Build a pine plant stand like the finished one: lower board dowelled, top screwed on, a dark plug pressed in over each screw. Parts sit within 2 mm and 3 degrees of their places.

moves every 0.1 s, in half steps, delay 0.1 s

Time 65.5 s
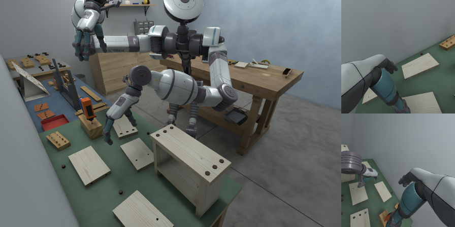C532 R414543451500600499472499404119t521486652i530630654m506630655e361554549 L441618400501600501563498578120t522512652i530372654m506371654e561600454

L395548470497508502500
L398550470498508501500
L403554470499508503500
L408556472498508504500e413488522
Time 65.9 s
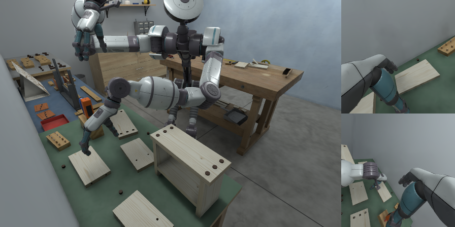C532 R414543451500600499472499404119t521486652i530630654m506630655e361553549 L420628395502600501567498574120t522512652i530372654m506371654e540598458

L425562478498508504500e430486519
L444562483497506502500e451480511
L470560487e477484504
L488554491499502503500e496492498
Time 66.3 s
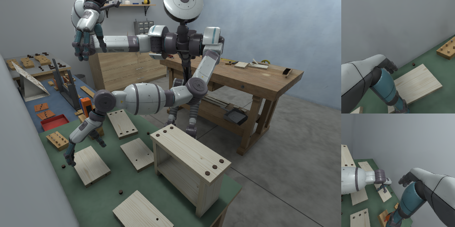C532 R414543451500600499472500404119t521486652i530630654m506630655e361554549 L407640391502600500571499571120t522512652i530372654m506371654e528594461

L500542496e507498496
L502528496e509496495
Le509492495
L502504499
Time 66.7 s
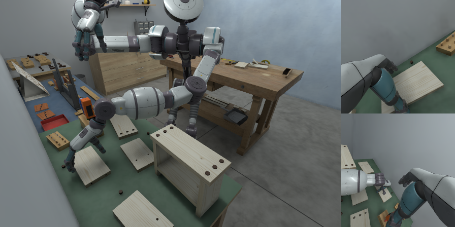C532 R414543451500600499472499404119t521486652i530630654m506630655e361554549 L407647391501600500571500570120t522512652i530372654m506371654e529593460

hold
Le503494498
hold
hold
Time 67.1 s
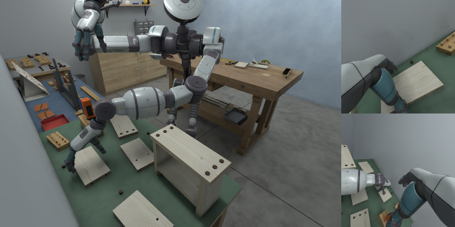C532 R414543451500600499472499404119t521486652i530630654m506630655e361554549 L407646391500600500571500570120t522512652i530372654m506371654e529592459

hold
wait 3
L498504504
L492508507e497492499
L488516511500502500500e494484497
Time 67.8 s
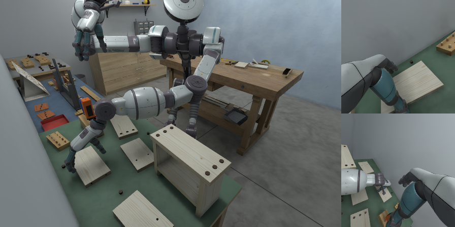C532 R414543451500600499472499404119t521486652i530630654m506630655e361554549 L406648392500600500571500570120t522512652i530372654m506371654e529592459

L486520512e494480497
L488526511500502500500e492482498
L492528507500502500500e495486498
L498526501e495490498
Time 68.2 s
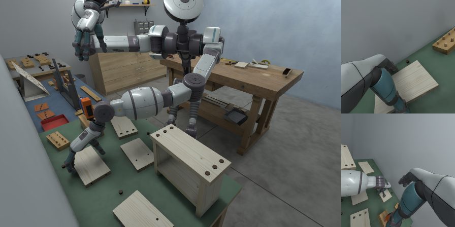C532 R414543451500600499472499404119t521486652i530630654m506630655e361554549 L404652394501600500572500569120t522512652i530372654m506371654e527588459

L500520500e497492499
L500510500
hold
hold
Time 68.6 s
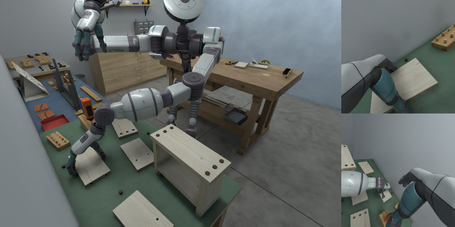C532 R414543451500600499472499404119t521486652i530630654m506630655e361553549 L404655394500600500572500569120t522512652i530371654m506371654e527587459

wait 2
Lt500495501i500502501m500502500
Lt500492501m500505500
Lm500505500
Lt499495500i500499500m500505500
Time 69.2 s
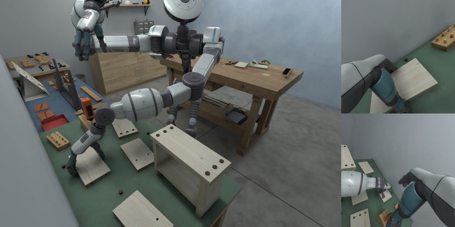C532 R414543451500600499472499404119t521486652i530630654m506630655e360553549 L404655394500600500572500569112t522506653i530373654m506375654e527587459

Lt500499500i500499500m500501500
Lt500483503i500511503m500505501
Lt501466502i499522505m500511501
Lt502453499i499528504m500516500
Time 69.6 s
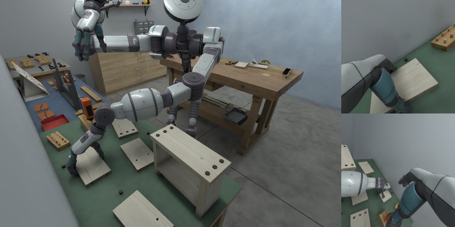C532 R414543451500600499472499404119t521486652i530630654m506630655e360553549 L404655394500600500572500569109t522504654i530375655m506376655e527587459

hold
Li500527504
Lm500516500
hold
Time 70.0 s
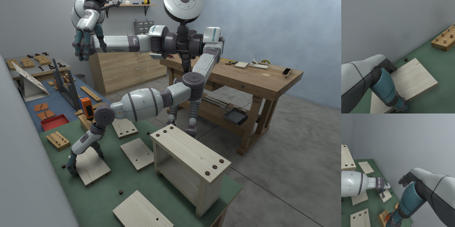C532 R414543451500600499472499404119t521486652i530630654m506630655e360553549 L404655394501600500572500569107t522502654i530374655m506376654e527587459

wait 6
L498502501t500457498
hold
hold
hold
hold
Ri499500500m500492500
Ri496500500m500468494
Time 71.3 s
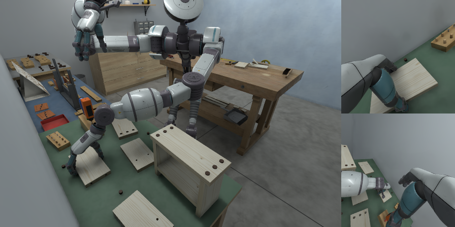C532 R414543451500600499472499404119t521486652i530630654m506628654e360553549 L404655394500600500572500569107t521502654i530374655m506376654e527587459

Ri493500499m501439471
Ri493500499m502438446
Rm502464453
hold
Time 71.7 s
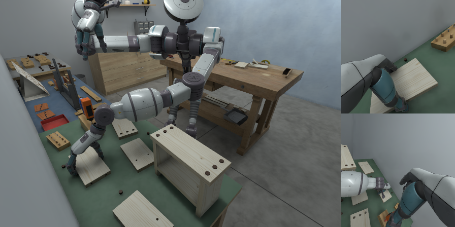C532 R414543451500600499472499404087t521486652i522629653m507559612e360553549 L404655394500600500572500569107t521502654i530374655m506376654e527587459

Rm501497491
Rm501499494
hold
hold
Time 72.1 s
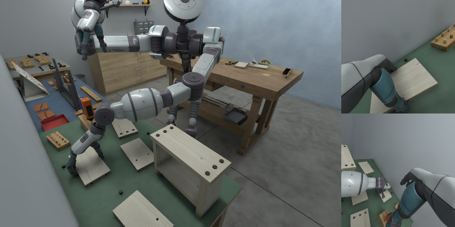C532 R414543451500600499472499404085t521486652i521629653m509555593e360553549 L404655394500600500572500569107t521502654i530374655m506376654e527587459

hold
Lt502456499i499528504m500517500
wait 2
Rt500501500i500495501 L500498500
Rt500504501i500489502 L500492500
Rt500507501i500487501 L500478500
R499500498t500509501i500488501 L500462500501500502500
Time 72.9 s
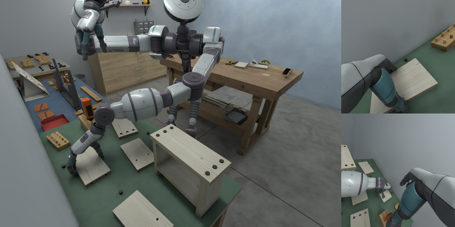C532 R414543451500600499472500404078t522489652i521621654m509555593e360554549 L404654394501600500572500569107t521502654i530375655m506376654e527586459

R494500497501496502500t500510500i500490500 L503450498505498509500
R487502494501492502500t500510500i500490500 L505442497511496515500
R470506483499484503500t500510500i500490495 L507438496516492523500
R452514472498478504500t500510500i501490489 L505436497518490529500e547500482
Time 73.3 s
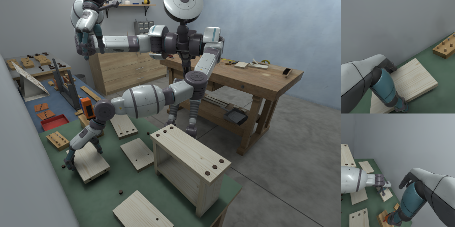C532 R412544450500600500476500403058t522502653i522606654m509555593e360554550 L404644394493600505571501571107t521502654i530375655m506376654e533585456

R434524464498470504500t500509498i502491484 L508440498520490532500e555506483
R426534459496464505500t501510492i503491486 L509440500521490534500e554512486
R421540458496460505500t502511484i502491492 L509442500521490534500e550520490
R424550460496460505500t502510483i502491498 L510442501523490533500e547522494
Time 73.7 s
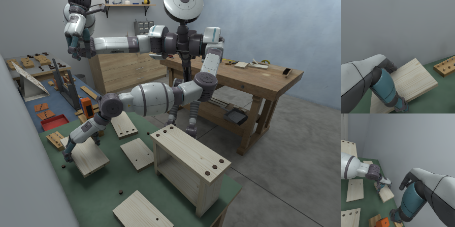C532 R398549442496600497498497400037t523516648i524592636m509555593e358559554 L405632394470594517564507576107t521502654i529375655m506376654e544587453

R430558462496462505500t500509489i501490500 L510440501523490533500e544524496
R434566464494462506500t500509495i501490500 L511442503522490536500e545528498
R439572466495460507500t500510499i500495500 L511444507522490536500e546532499
R444576470495460507500t500507499i500497500 L512444509521490534500
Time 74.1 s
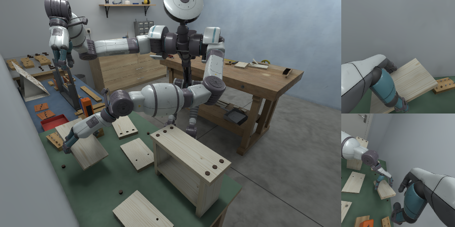C532 R384561434494600493526495404018t524528634i526579635m509555593e358566557 L406620395448581527557509582107t521502654i529375655m505376654e553592453

R450582473497460506500t500506500 L513446511523490533500
R454586476496460505500t500507500e503528501 L514448513523490533500
R460592479496460505500t501502498i501494497m500500498e505532497 L516454521521490534500
R464594481495462507500t500498500i500499500m499500500e507534492 L518462529521490534500
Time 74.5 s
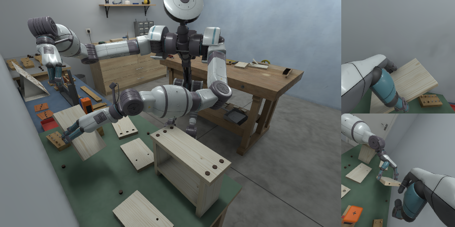C532 R373578428492599488553494415008t524537634i526578635m509555593e359572556 L407608398429561534548508587107t521502654i529375655m505376654e561600454

R471594485495462507500t500500501e509538488 L521482534521490534500
R474596487497460506500t500503499i500499499m500499500e512536484 L522504536522490536500
R477598488496460505500t501512495i502490495m500500496e513536483 L518532531522490536500
R481600490497460506500t500502500i500501501m501500500 L514550524521490534500
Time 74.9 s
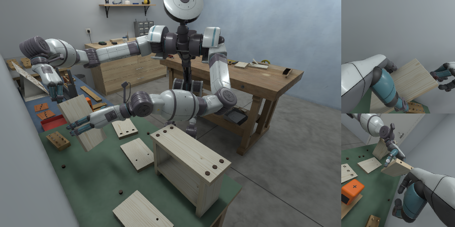C532 R367600425492598482576495436002t524541632i527572633m508554591e361580553 L411605405413534535538505592107t521502654i529375655m505376654e570615460

R484600493497460506500m500500502 L507558517520492532500
R487600494497462506500 L505558513519492530500t504456499i499526504
R491596496497464506500 L504552507518492527500
R494590497496464505500 L503548505515492522500e502540529
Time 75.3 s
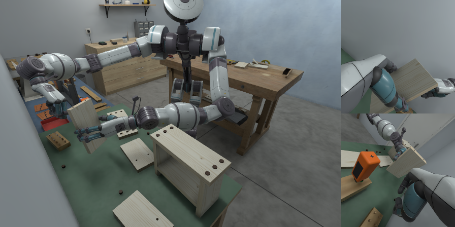C532 R364618423492597478590497456005t524540633i527576636m508554593e365588548 L412615408406513533533500594107t521502654i529375655m505376654e571630470

R496582498496468505500 L501538502510494517500e502520515
R497576499497472506500 L501538502506496510500e501514511
R500568500498478505500 L500536500503498505500e494520517
R498560501499484503500 L500532500501500502500e486528524
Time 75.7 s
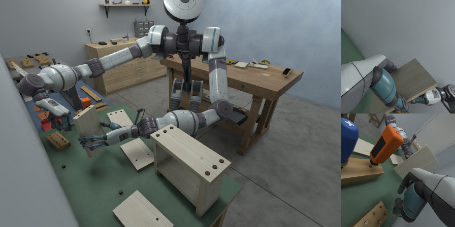C532 R363635423494596474597500477005t524539633i527577636m508554593e368593544 L412623408404501529529497596107t522502654i529375655m505376654e571634473

R500552500501490502500 L500526500e487526521
R500546500 L499516503e494516513
R500532500 L502506499e498504504
R501518502498500501500 Le498500501
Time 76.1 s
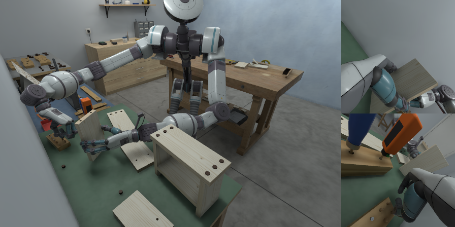C532 R363645423495596474599501483005t524539633i527577636m508554593e370596542 L412627408404500530530497595107t522502654i529375655m505376654e569638476

R501508502 L500500500t502456499i500526504
hold
hold
hold
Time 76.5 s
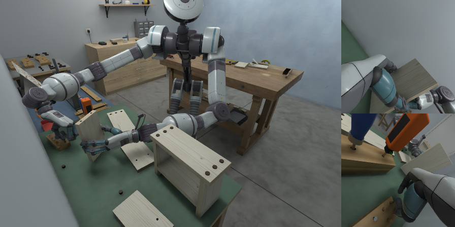C532 R363647423494596473599501483005t524539633i527577636m508554593e370597542 L412628408404501530530497595107t521502654i529375655m505376654e569638476

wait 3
L501498502
hold
hold
L500498500
hold
hold
Le511480482
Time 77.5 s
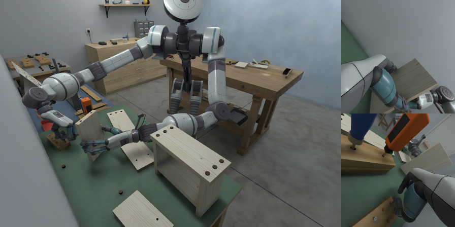C532 R363647423494596473599501483005t524539633i527577636m508554593e370596542 L412627408404501530530497595107t521502654i529375655m505376654e569638476

Le521460465
L502496499e524452461
Le516460468
L500498500e511468475
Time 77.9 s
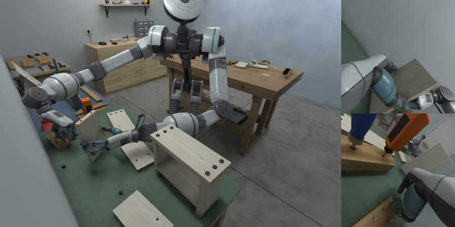C532 R363647423494596473599501483005t524539633i527577636m508554593e370597542 L412627408404500529529497596107t521502654i529375655m505376654e573630469

Le506476483
Le505482488
Le503488494
hold
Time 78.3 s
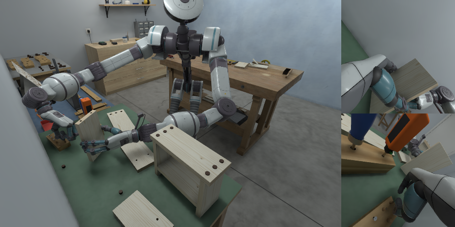C532 R363647423494596473599501483005t524539633i527577636m508554593e370597542 L412627408404501530530497595107t521502654i529375655m505376654e574626467

hold
hold
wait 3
Lt501456499i500525504m501517501
hold
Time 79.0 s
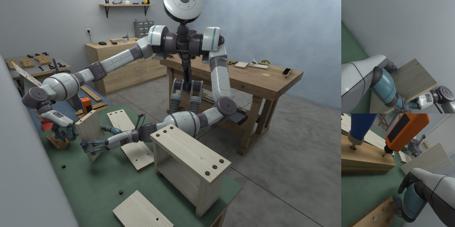C532 R363647423494596473599501483005t524539633i527577636m508554593e370596542 L412627408404501530530497595107t521502654i529375655m505376654e574626467

hold
R497498502 L500500500
R495498503 L501502502
R490500506 L499506503499500503500e494520513
